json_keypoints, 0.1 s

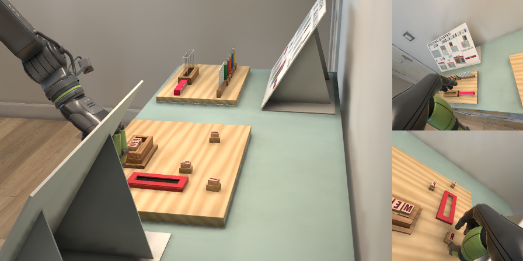R 250 -519 58, 2 -4 -100, 69 -72 4, 17, tips 15 25 124, 15 69 125, 6 43 74, -10 40 66, -22 39 59. L 424 -36 312, 0 0 -100, -100 0 0, 96, tips 15 12 123, 21 -106 124, 4 -106 125, -13 -107 122, -28 -104 102. Base. Camera 1 -1629 530, 34 88 -34, 93 -36 0
{"right": {"points": [247.1, -514.3, 177.8, 237.3, -505.3, 57.1, 262.5, -531.8, 58.7], "thumb": [15.3, 24.6, 124.2], "index": [15.1, 69.3, 125.1], "middle": [6.5, 43.2, 74.0], "ring": [-9.9, 40.1, 66.2], "little": [-21.6, 39.5, 59.0]}, "left": {"points": [424.7, -36.7, 432.4, 366.5, -36.6, 312.5, 482.5, -36.4, 312.3], "thumb": [15.0, 12.0, 123.1], "index": [21.1, -105.7, 124.2], "middle": [4.0, -106.2, 125.3], "ring": [-12.5, -106.9, 121.5], "little": [-28.1, -104.4, 102.2]}, "base": [0.0, 0.0, 0.000]}

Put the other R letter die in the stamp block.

{"right": {"points": [248.3, -514.8, 166.4, 240.4, -507.9, 45.9, 261.9, -530.5, 47.2], "thumb": [15.3, 28.6, 124.2], "index": [15.1, 66.2, 125.1], "middle": [6.4, 43.3, 74.2], "ring": [-9.9, 40.1, 65.7], "little": [-21.7, 39.7, 59.0]}, "left": {"points": [425.0, -37.1, 432.3, 366.6, -37.0, 312.5, 482.6, -36.9, 312.2]}}
